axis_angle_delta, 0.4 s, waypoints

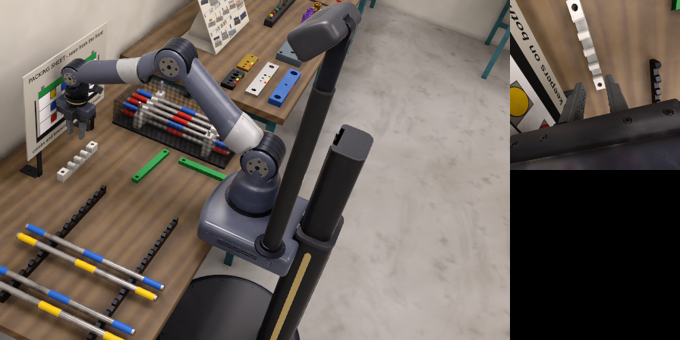R 657 46 955, 0 0 -100, -100 -2 0, 31. Base. Camera -186 1260 2137, 16 -75 -64, -91 -36 21

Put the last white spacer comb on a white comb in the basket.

position: 0.2 -2.3 -9.6; rotation: 0.79 0.07 -0.61 0.1; gripper: 4.8
base: 0.0 0.0 0.0
